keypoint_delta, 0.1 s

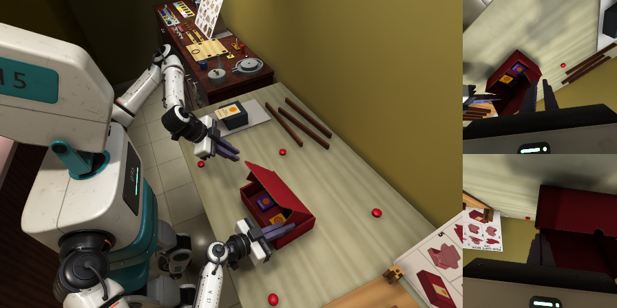R 103 767 375, 85 29 45, -46 -2 89, 2. L -57 646 584, 56 81 16, 3 -21 98, 16. Base. Camera 874, -8 74 67, 99 11 0

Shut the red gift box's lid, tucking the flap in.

R500500500502500496498500504 L511475503493508491483510493 B500500500
